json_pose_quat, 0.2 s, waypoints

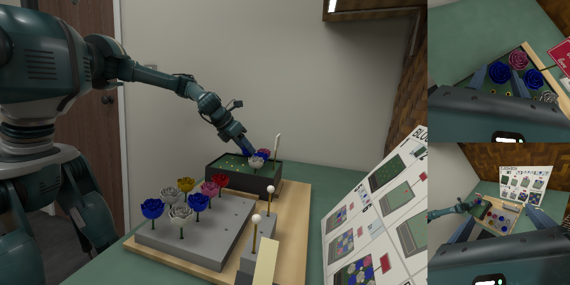R 397 -232 492, 69 52 -50, 54 -83 -12, 110. L 558 310 122, 55 41 -72, 64 -77 5, 50. Base. Camera 689 -475 322, -30 93 -23, 95 32 4
{"right": {"position": [0.397, -0.232, 0.492], "rotation": [0.193, -0.838, -0.215, -0.463], "gripper": 0.110}, "left": {"position": [0.558, 0.310, 0.122], "rotation": [0.104, -0.870, -0.325, -0.356], "gripper": 0.050}, "base": [0.000, 0.000, 0.000]}

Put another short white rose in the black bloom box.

{"left": {"position": [0.552, 0.303, 0.139], "rotation": [0.103, -0.870, -0.323, -0.357]}}
